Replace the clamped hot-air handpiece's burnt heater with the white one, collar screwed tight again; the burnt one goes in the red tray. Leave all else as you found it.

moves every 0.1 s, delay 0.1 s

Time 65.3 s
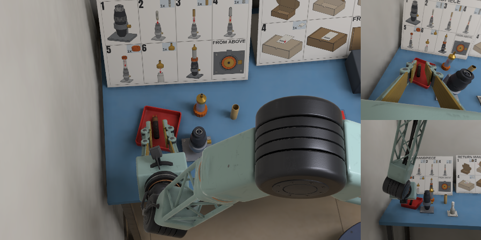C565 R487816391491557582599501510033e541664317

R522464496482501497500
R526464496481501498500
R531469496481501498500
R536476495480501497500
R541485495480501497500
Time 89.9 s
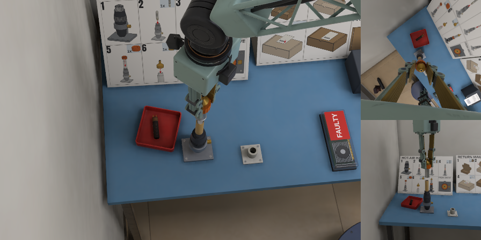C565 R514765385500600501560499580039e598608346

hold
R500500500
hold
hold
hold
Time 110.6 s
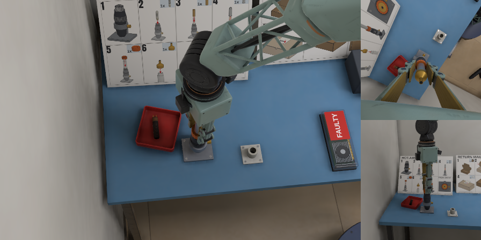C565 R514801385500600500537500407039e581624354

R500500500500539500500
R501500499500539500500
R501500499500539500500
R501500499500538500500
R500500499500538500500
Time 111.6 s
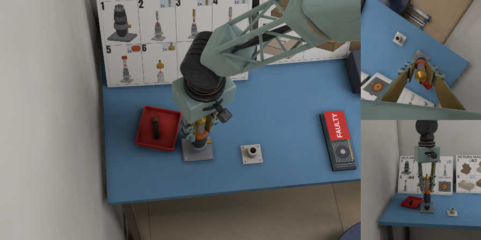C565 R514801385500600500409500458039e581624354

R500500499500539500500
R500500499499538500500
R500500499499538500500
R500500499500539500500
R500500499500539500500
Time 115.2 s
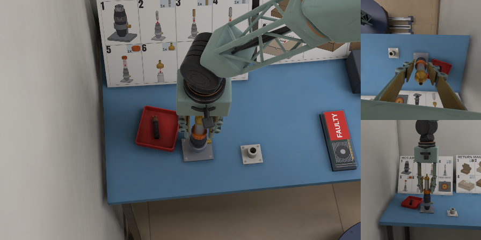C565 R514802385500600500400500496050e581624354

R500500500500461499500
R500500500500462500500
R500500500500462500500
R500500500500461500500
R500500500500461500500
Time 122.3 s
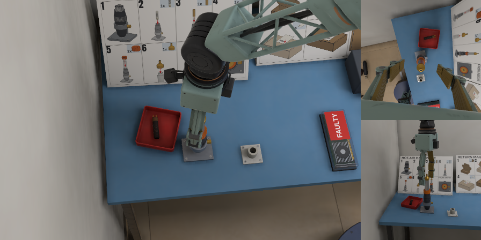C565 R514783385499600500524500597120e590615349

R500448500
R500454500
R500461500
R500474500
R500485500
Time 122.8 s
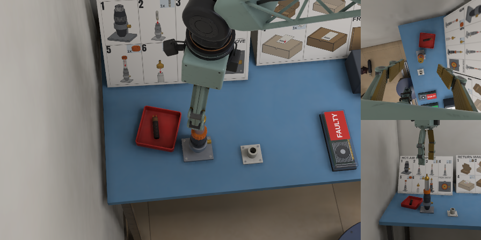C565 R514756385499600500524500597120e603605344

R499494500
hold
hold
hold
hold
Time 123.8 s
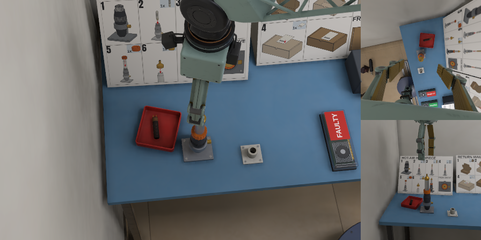C565 R514752385500600500524500597120e604604343

hold
hold
hold
hold
hold
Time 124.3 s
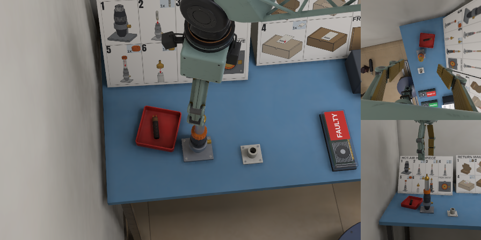C565 R514752385500600500524500597120e604604343

done
